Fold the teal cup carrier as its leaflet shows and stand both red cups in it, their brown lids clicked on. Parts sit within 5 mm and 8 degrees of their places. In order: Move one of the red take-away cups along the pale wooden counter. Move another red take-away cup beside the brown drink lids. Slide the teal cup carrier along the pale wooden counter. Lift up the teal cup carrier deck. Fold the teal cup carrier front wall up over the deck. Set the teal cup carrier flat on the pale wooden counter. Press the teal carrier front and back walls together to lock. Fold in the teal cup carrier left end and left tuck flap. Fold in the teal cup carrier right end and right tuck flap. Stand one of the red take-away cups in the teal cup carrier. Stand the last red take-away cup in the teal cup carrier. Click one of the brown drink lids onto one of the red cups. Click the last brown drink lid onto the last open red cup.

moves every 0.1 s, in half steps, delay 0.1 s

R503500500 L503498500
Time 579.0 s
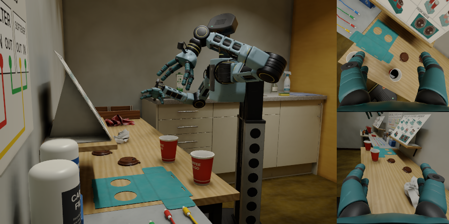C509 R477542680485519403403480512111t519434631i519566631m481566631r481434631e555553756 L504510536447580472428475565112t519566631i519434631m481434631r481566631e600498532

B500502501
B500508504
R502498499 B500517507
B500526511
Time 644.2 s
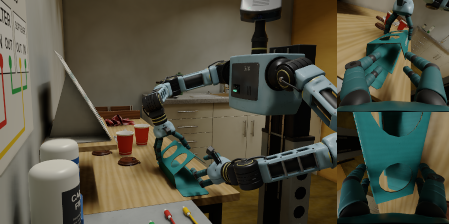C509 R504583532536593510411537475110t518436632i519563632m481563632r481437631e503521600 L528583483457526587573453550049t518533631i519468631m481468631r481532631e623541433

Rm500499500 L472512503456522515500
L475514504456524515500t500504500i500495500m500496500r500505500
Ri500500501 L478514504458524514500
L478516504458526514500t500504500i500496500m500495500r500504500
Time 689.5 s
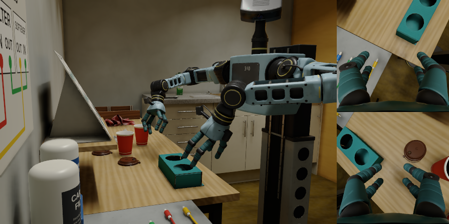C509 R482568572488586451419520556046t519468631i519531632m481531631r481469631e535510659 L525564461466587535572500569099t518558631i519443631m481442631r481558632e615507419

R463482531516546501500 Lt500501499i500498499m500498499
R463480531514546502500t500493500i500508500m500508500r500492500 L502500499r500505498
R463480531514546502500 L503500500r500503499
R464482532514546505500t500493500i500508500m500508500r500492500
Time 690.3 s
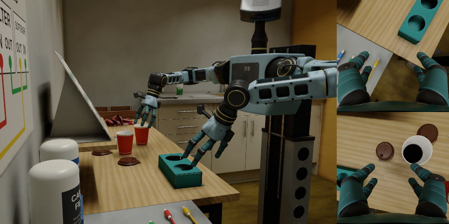C509 R470563581468592475456508589073t519455631i519545632m481544632r481455631e532509657 L525563460464586535571500571099t518558631i519442631m481442631r481557631e617503419

R460492530508546511500t500494500i500506500m500507500r500494500
R455502529507542512500t500492500i500509500m500509500r500491500
R452510529506538511500e478504484
R464512522504526509500e481502484
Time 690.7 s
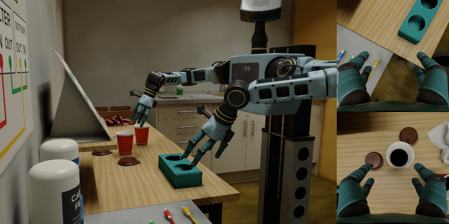C509 R463561586459590489480502598089t519447631i519552632m481553632r481448631e529511655 L525563460464586535571500571099t518558631i519442631m481442631r481558631e617503419

R480506513504514505500i500502499m500502499e488500491
Re494500495
hold
hold
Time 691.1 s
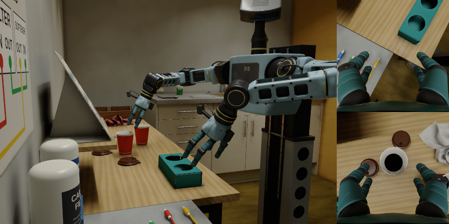C509 R458563589455589496491500600097t519443631i519557631m481557631r481443631e527511654 L525563460464586535571500571099t518558631i519442631m481442631r481558631e617503419

hold
R487530500
R472560499
R460584497
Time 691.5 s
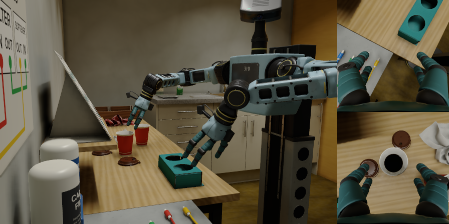C509 R457565589455589496491500600098t519443631i519557631m481557631r481443631e527511653 L525563460464586535571500571099t518558631i519442631m481442631r481558631e617503419

R456590498
R464578499
R473558501
R484536499
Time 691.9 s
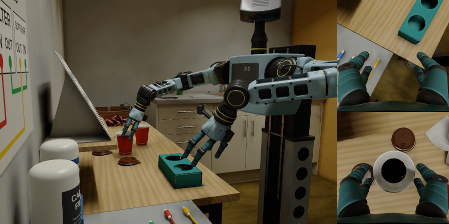C509 R450578588455589496491500600098t519443631i519557631m481557631r481443631e523516649 L525563460464586535571500571099t518558631i519442631m481442631r481558631e617503419

hold
hold
Rt500505500i500493500m500493500r500505500
Rt500511500i500487500m500487500r500511500
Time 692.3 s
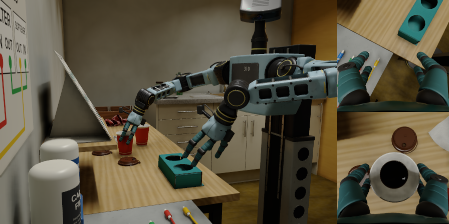C509 R448582588455589496491500600097t519443631i519557631m481557631r481443631e522518647 L525563460464586535571500571099t518558631i519442631m481442631r481558631e617503419

Rt500511500m500487500r500511500
Rt500511500i500488500m500488500r500511500
Rt500511500i500501500m500488500r500511500
Rt500511500i500502500m500488500r500511500
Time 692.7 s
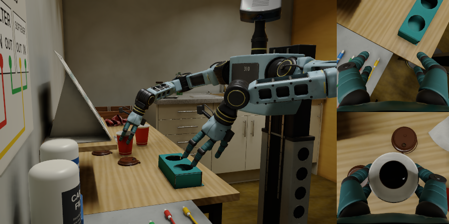C509 R448582588455589496491500600072t519456631i519544631m481543631r481455631e522518647 L525563460464586535571500571099t518558631i519442631m481442631r481558631e617503419

Rt500498500m500501500r500511500
Rt500500499i500497500m500497500r500500499
Rt500504499i500490500m500491499r500504499
Rt500508499i500487500m500487499r500508499
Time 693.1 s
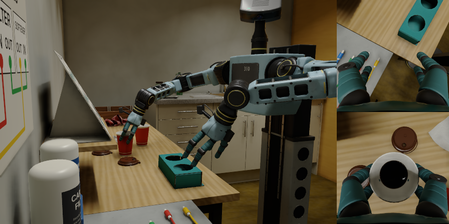C509 R448582588455589496491500600071t519459631i519546631m481542631r481461631e522518647 L525563460464586536571500571099t518558631i519442631m481442631r481558631e617503419

hold
Ri500492500r500509499
hold
hold
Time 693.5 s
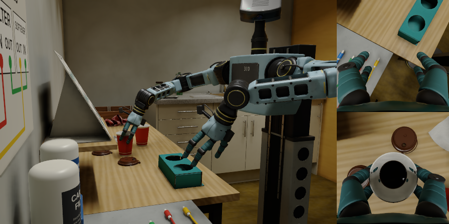C509 R448582588455589496491500600064t519461631i519542631m481539631r481462631e522518647 L525563460464586535571500571099t518558631i519442631m481442631r481558631e617503419

hold
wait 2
R502498503
hold
hold
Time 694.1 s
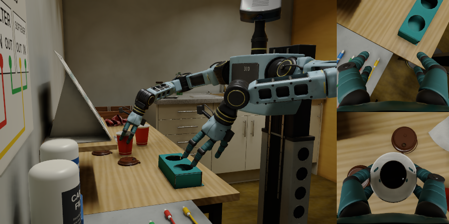C509 R448582588455589496491500600062t519462631i519541631m481538631r481463631e522518647 L525563460464586535571500571099t518558631i519442631m481442631r481558631e617503419

hold
R501468502500496500500
R505440496500492500500
R522426473500482500500
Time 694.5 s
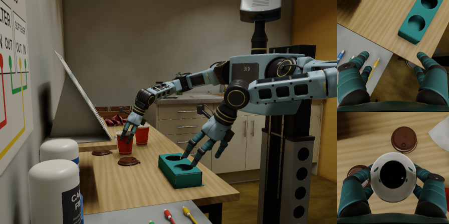C509 R448581589455589496490500600062t519462631i519540631m481538631r481463631e523518648 L525563460464586535571500571099t518558631i519442631m481442631r481558631e617503419

R545430446500474500500
R565446420500470500500
R576460405500468500500
R581472396500466500500
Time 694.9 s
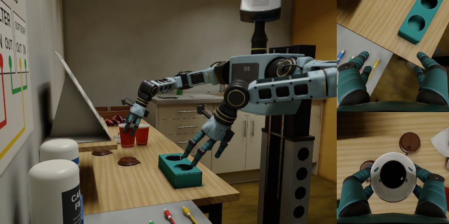C509 R454570582456589491479500598062t519462631i519540631m481538631r481463631e523515649 L525563460464586535571500571099t518558631i519442631m481442631r481558631e617503419

R585478393500466500500e475506474
R586480392500466500500e470506467
R588482391499466498500e467508463
R589484392499464498500
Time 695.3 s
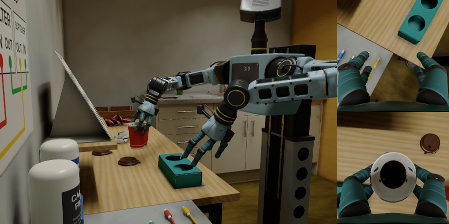C509 R467566565458589483461499592061t519462631i519540631m481538631r481463631e519516645 L525563460464586535571500571099t518558631i519442631m481442631r481558631e617503419

R587484394499464498500
R586484392499466498500
R586484392499466498500
R586486392498466501500e460514420
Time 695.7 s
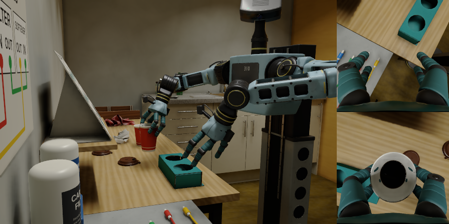C509 R481564547462589475444499583061t519462631i519540631m481538631r481463631e513519636 L525563460464586535571500571099t518558631i519442631m481442631r481558631e617503419

R586486395498466501500e463512418
R586486395500466500500e464510409
R587488394499466498500e469510403
R587490394499466498500e474510397
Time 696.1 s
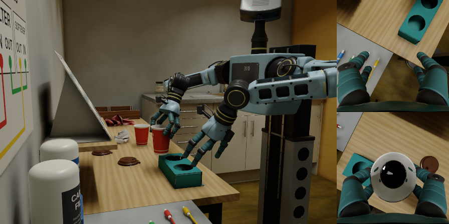C509 R495562529467589468429499571061t519462631i519540631m481538631r481463631e507521623 L525563460464586535571500571099t518558631i519442631m481442631r481558631e617503419

R584492396497466500500e481508399
R575498410497470500500
R560504430500478500500
R537504457500486500500
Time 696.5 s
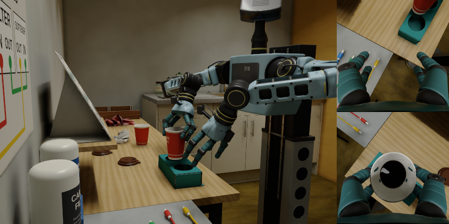C509 R508561512474589463417500556061t519462631i519540631m481538631r481463631e504523606 L525563460464586536571500571099t518558631i519442631m481442631r481558631e617503419

R520502480
hold
hold
R502498503497500500500
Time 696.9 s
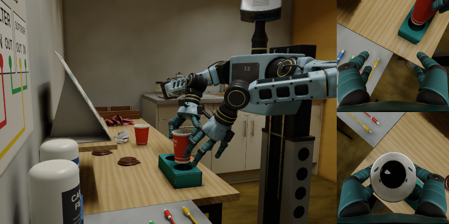C509 R513562507476589462414499551061t519462631i519540631m481538631r481463631e504524600 L525563460464586536571500571099t518558631i519442631m481442631r481558631e617503419

hold
hold
R501498502
hold
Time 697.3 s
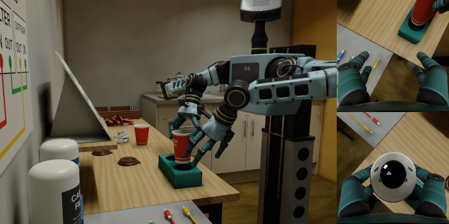C509 R513562507477589461414500551061t519462631i519540631m481538631r481463631e504524600 L525563460464586536571500571099t518558631i519442631m481442631r481558631e617503419

R501500502
R500518503
R500538503
R500558503
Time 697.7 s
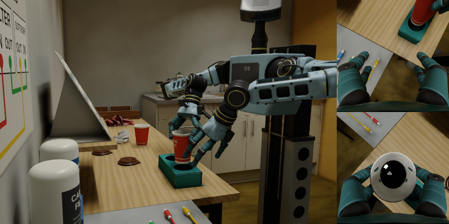C509 R513563506477589461414500551061t519462631i519540631m481538631r481463631e504524600 L525563460464586536571500571099t518558631i519442631m481442631r481558631e617503419

R500568503
R502570503e511524504
R502562503
R502546503
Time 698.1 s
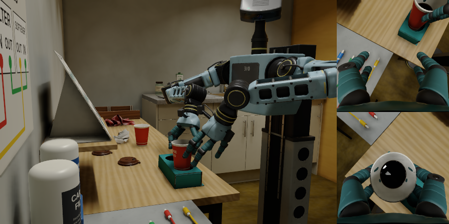C509 R513573506477589461414500552061t519462631i519540631m481538631r481463631e506529602 L525563460464586536571500571099t518558631i519442631m481442631r481558631e617503419

R502534503
R502522503
R502514503t500503500i500496500m500494500r500505500
Rt500501500i500499500m500498500r500502500
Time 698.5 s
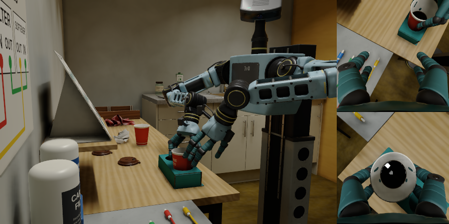C509 R513580506477589461414500551061t519462631i519540631m481538631r481463631e507531602 L525563460464586536571500571099t518558631i519442631m481442631r481558631e617503419

Rt500499500i500501500m500501500r500499500
Rt500497500i500503500m500503500r500497500
Rt500495500i500505500m500505500r500495500
Rt500484500i500516500m500516500r500483500
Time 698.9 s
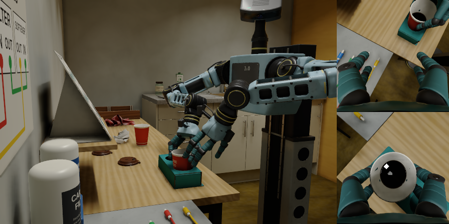C509 R513581506477589461414500551065t519461631i519542631m481539631r481462631e507532602 L525563460464586536571500571099t518558631i519442631m481442631r481558631e617503419

Ri500513500m500513500r500485500
Rt500491500i500507500r500490500
Rt500499500m500503500
Ri500499500
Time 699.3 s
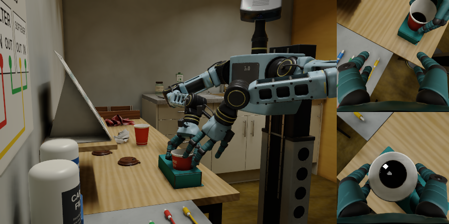C509 R513581507477589461414500551092t519446631i519554631m481552631r481448631e507532602 L525563460464586536571500571099t518558631i519442631m481442631r481558631e617503419

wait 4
R500500503
hold
hold
hold
R513460520
R519422538500502500500
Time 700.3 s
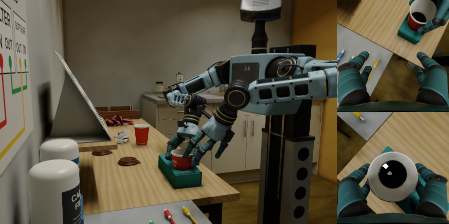C509 R513581507477589461414500551090t519447631i519553631m481553631r481447631e507532602 L525563460464586536571500571099t518558631i519442631m481442631r481558631e617503419

R513400560500512500500e486458538
R494402575500524500500t500499500m500501500r500499500
R466420588501532502500
R444438598503538500500
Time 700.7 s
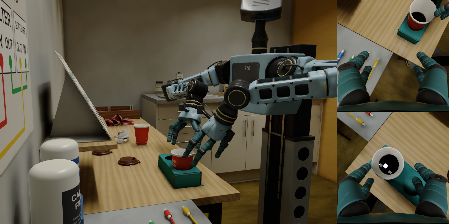C509 R514566516474589462418500558090t519447631i519553631m481553631r481447631e505527608 L525563460464586536571500571099t518558631i519442631m481442631r481558631e617503419

R434456608503540500500
R433470616502542499500i500501500r500499500e526468601
R435478622502542499500
R440484626500542500500
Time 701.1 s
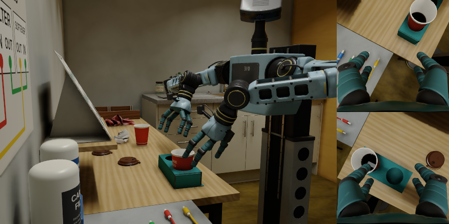C509 R503559533466589469433500574091t519446631i519554631m481554631r481446631e507522622 L525563460464586536571500571099t518558631i519442631m481442631r481558631e617503419

R445488629500542500500
R449494631501542502500t500499500i500501500m500501500r500499500
R450496633503542500500
R453496633503542500500
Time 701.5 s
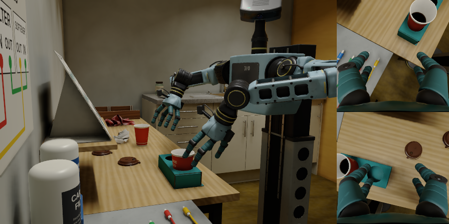C509 R493558553460589477451501587092t519446631i519555631m481554631r481446631e515517640 L525563460464586536571500571099t518558631i519442631m481442631r481558631e617503419

R454498635503542500500
R456498634501542502500t500499500i500501500m500501500r500499500
R459498634500542500500
R461498635500542500500
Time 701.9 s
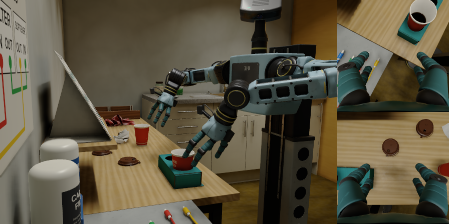C509 R485557575456589487473500596094t519445631i519555631m481555631r481445631e528511654 L525563460464586536571500571099t518558631i519442631m481442631r481558631e617503419

R464498635502542499500
R467500635503542500500t500499500i500501500m500501500r500499500
R470498636503542500500
R475498637501542502500e568468524
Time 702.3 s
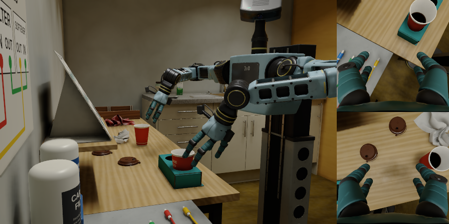C509 R479557597455589498496500600095t519444631i519556631m481556631r481444631e542504662 L525563460464586536571500571099t518558631i519442631m481442631r481558631e617503419

R484500638501542502500
R491504637500542500500t500499500m500501500r500499500
R491522630500538500500
R487536615501534502500
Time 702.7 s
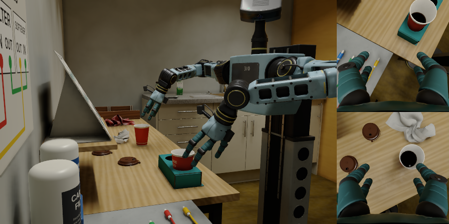C509 R475558619456589508519500598097t519443631i519557631m481556631r481443631e553498666 L525563460464586536571500571099t518558631i519442631m481442631r481558631e617503419

R489534578
R494520542503512500500
R499508516
hold
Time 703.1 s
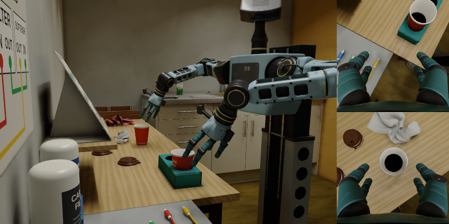C509 R473563631457589514531500595097t519443631i519557631m481557631r481443631e558496667 L525563460464586535571500571099t518558631i519442631m481442631r481558631e617503419

hold
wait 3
R500498497
hold
hold
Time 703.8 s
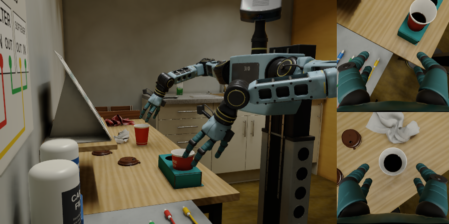C509 R473563632457589515531500595097t519443631i519557631m481557631r481443631e557496667 L525563460464586535571500571099t518558631i519442631m481442631r481558631e617503419

hold
hold
R488530504
R476560508
R464584512
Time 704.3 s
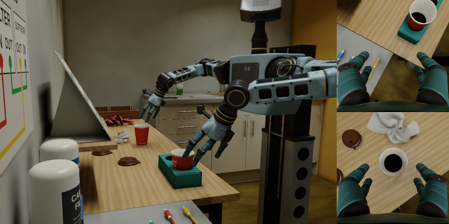C509 R472564631457589515531500595097t519443631i519557631m481557631r481443631e557497667 L525563460464586535571500571099t518558631i519442631m481442631r481558631e617503419

R461588515
R467576513
R476558511
R486536508
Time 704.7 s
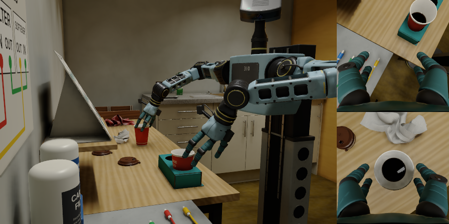C509 R466577633457589515531500595097t519443631i519557631m481557631r481443631e549501665 L525563460464586535571500571099t518558631i519442631m481442631r481558631e617503419

hold
R498506501
Rt500506500i500495500m500495500r500506500
Rt500512500i500489500m500488500r500512500
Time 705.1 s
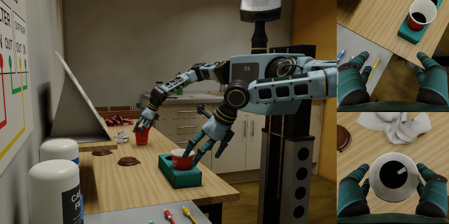C509 R464582634457589515531500595097t519443631i519557631m481557631r481443631e547503665 L525563460464586535571500571099t518558631i519442631m481442631r481558631e617503419

Rt500512500i500489500r500512500
Rt500512500i500489500m500489500r500512500
Rt500512500i500489500m500489500r500512500
Rt500512500i500502500m500489500r500512500
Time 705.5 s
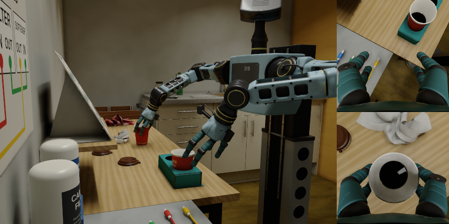C509 R464582634457589515531500595074t519456631i519546631m481546631r481455631e547503665 L525563460464586535571500571099t518558631i519442631m481442631r481558631e617503419

Rt500499500m500499500r500512500
Rt500502500i500494500m500496500r500502500
Rt500505499i500484499m500490499r500506499
Ri500486499m500488499r500507499
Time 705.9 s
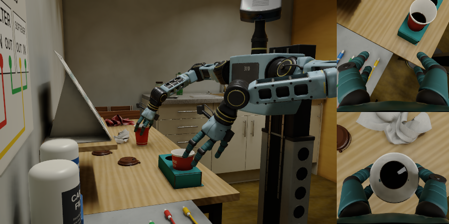C509 R464582634457589515531500595070t519460631i519547631m481543631r481463631e547503665 L525563460464586535571500571099t518558631i519442631m481442631r481558631e617503419

Rt500506500i500491500r500509499
Rt500506500i500494500m500491500
hold
hold
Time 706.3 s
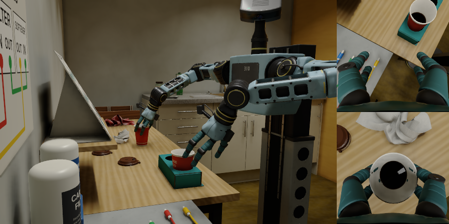C509 R464582634457589515531500595063t519462631i519541631m481540631r481463631e547503665 L525563460464586535571500571099t518558631i519442631m481442631r481558631e617503419

R503468500500494500500
R502440496500486500500
R501416479500474500500
R499410453500464500500
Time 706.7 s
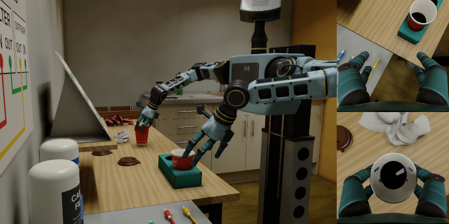C509 R464579634457589514529499596061t519463631i519541631m481540631r481463631e548502665 L525563460464587535571500571099t518558631i519442631m481442631r481558631e617503419

R500418427500456500500
R499434406500452500500
R506450392500450500500
R514462386498450501500
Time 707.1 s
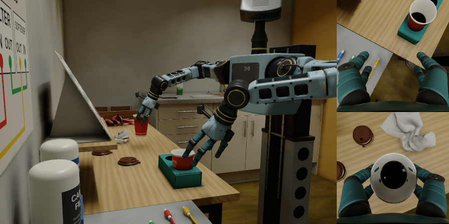C509 R464565624455589504507499600061t519463631i519540631m481540631r481464631e550500665 L525563460464586535571500571099t518558631i519442631m481442631r481558631e617503419

R523472385498452501500
R531478381497452500500
R536484382500452500500
R540488384500450500500
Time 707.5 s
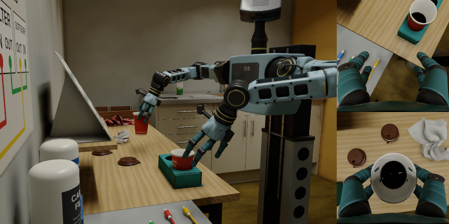C509 R467561605455589491480499598060t519463631i519540631m481540631r481464631e545502664 L525563460464586535571500571099t518558631i519442631m481442631r481558631e617503419

R543492385500450500500
R546496385497450500500
R549498385497450500500e449522473
R550498387497450500500
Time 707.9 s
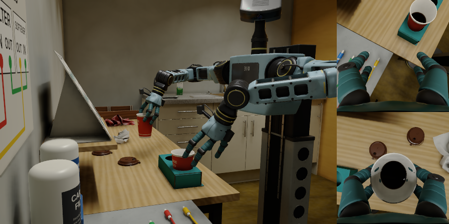C509 R473559586460589480453499589060t519463631i519540631m481540631r481464631e538506661 L525563460464586535571500571099t518558631i519442631m481442631r481558631e617503419

R551498389500450500500
R552496390500452500500
R555496391500452500500
R558496391499452498500
